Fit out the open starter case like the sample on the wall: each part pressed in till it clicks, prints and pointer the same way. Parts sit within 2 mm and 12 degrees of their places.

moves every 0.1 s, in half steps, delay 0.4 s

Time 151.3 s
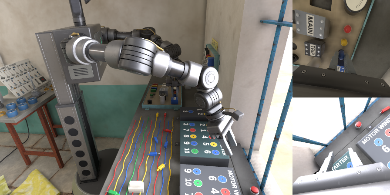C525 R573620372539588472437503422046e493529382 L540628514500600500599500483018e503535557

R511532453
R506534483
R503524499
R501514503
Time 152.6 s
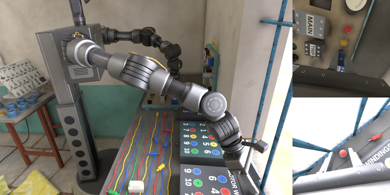C525 R578627343545583467441500419046e493542383 L540628514500600499599500483018e503535558

R500510500 L500524500
R501506503 L501524503
L501514503
L499502502
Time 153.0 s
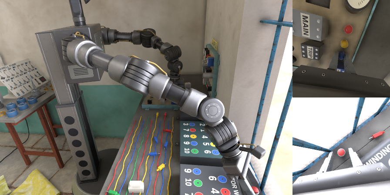C525 R577632343545583467441500419046e493545385 L540631514499600496599501483018e503538559

L499500502
hold
hold
L499498502499500502511
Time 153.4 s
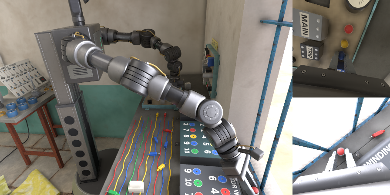C525 R576633343545583467441500420024e493546385 L540631514499600496599500483018e503538558

hold
hold
hold
R500496500 L503492499
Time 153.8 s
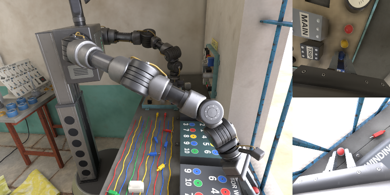C525 R577633343545583467441500420024e493546385 L540631514499600496599500483018e503538559

R502482501 L503476499
R500454500 L506458508501506498500
R497420503500498500500 L514444528501518496500
R489414521500496500500 L530448556501538492523
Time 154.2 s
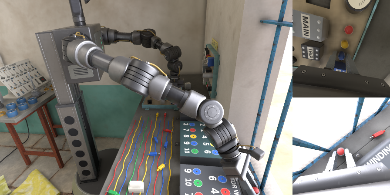C525 R577633343545583467441500420024e493546385 L539631515499600496599501483029e503538559

R477434549500490500500 L549470586502560488500
R464464581500484500500 L565492608504574487500e505464561
R456486606500480500500 L573500617509580486500
R449498620500478500500 L573500622511584485500
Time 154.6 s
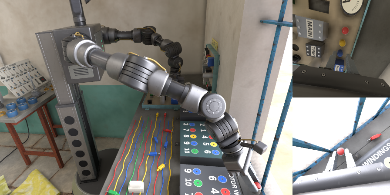C525 R577625343545583467441500419024e491539381 L541624516500600497597500478029e504532562

R446500623500476500500e470484477 L572500619511586485500e501500561
R445500625501476503500 L572500619513584485500e500510557
R444500629501476503500 L569504616515578486500e499520548
R445502627502476501500 L557512595515564488500e496526532
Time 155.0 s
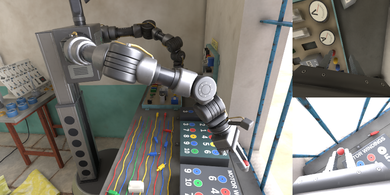C525 R569616360549583472451500413024e480529370 L555620539508600499571493430052e504524576

R444504625502476501500 L536522563511542491500e499536523
R444502625500476500500 L518522529506524494500e500532513
R445502627500474500500 L508514509e500522506
R444502629501474503500 L501508503
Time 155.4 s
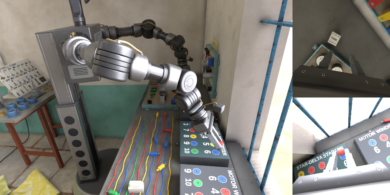C525 R558615385553583480465500406024e477526368 L569620562517598501523496403052e504527585

R445504627501476503500
R445500625500476500500
R443502626500476500500e567496565
R444500625500476500500e575492580
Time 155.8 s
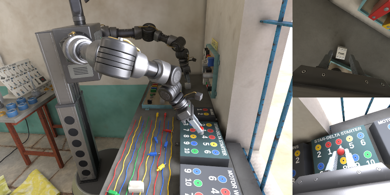C525 R549615407555583488480500402024e480526370 L572624568521598501508500400052e504531587

R445498625500476500500e581492597
R445500625499476502500e581494616
R444500625499476502500e581492637
R444500625500476500500e574488658
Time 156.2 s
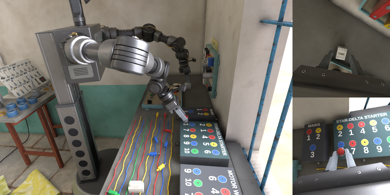C525 R537616432556583498496500400024e490526379 L572624568521598502508500400052e504532587

R443500626500476500500e565486678
R444500625500478500500e545488686
R442500624500478500500e526478699
R441500626500476500500e506468702
